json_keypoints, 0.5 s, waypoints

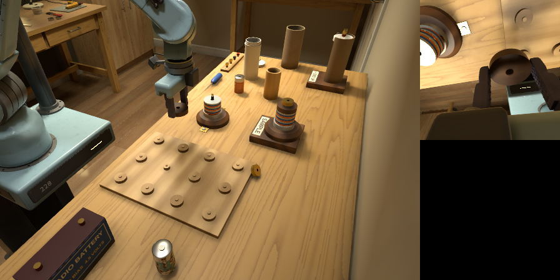R 451 228 109, 1 0 -100, -1 -100 0, 49. Camera 785 -280 473, -35 69 -63, 90 44 -2
{"arm": {"points": [450.3, 227.8, 229.3, 451.5, 262.4, 109.4, 450.9, 193.6, 109.3]}}

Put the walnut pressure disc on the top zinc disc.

{"arm": {"points": [479.5, 336.6, 236.4, 480.5, 367.5, 116.7, 480.0, 308.2, 116.1]}}
